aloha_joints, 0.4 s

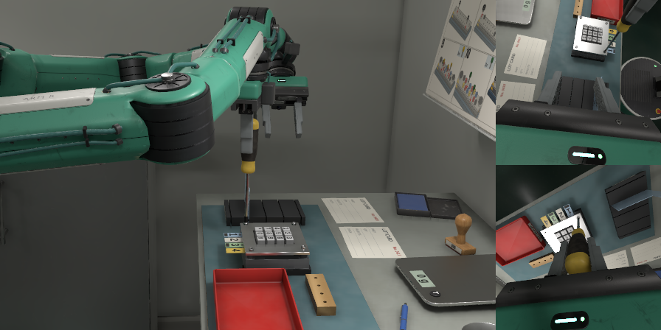R joints 96 5 -80 76 92 -102 -93, 604 75 213, 1 -1 -100, 25 97 -1, 29. L joints 78 45 -62 77 115 -84 -59, 689 224 197, -1 -70 -72, -100 1 0, 52. Torso joints 491. Base. Camera 485 -1105 559, 10 95 -31, 100 -9 3
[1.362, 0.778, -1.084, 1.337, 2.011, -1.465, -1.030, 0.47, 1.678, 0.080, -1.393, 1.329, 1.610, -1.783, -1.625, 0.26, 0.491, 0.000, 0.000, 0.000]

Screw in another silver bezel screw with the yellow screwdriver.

[1.361, 0.778, -1.084, 1.336, 2.011, -1.465, -1.030, 0.47, 1.692, 0.075, -1.419, 1.312, 1.638, -1.778, -0.655, 0.17, 0.491, 0.000, 0.000, 0.000]
